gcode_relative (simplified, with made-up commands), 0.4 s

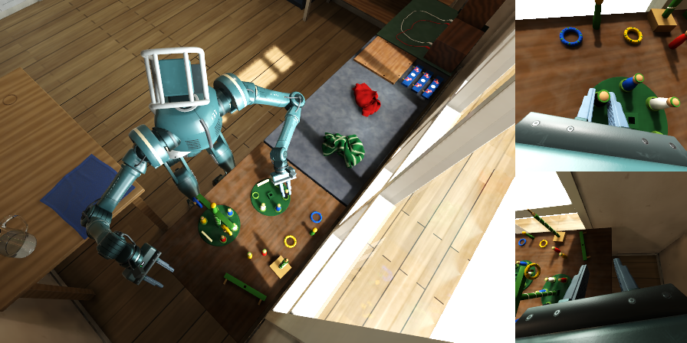R 493 -441 327, 63 20 -75, 31 -95 0, 46. L 494 169 55, 60 -22 -77, -35 -94 0, 22. Base. Camera 735 -302 1322, -30 32 -90, 67 74 4

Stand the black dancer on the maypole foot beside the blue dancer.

T2 G91 G1 X2.0 Y-0.2 Z-8.6 A0.0 B0.0 C0.0 S0.0
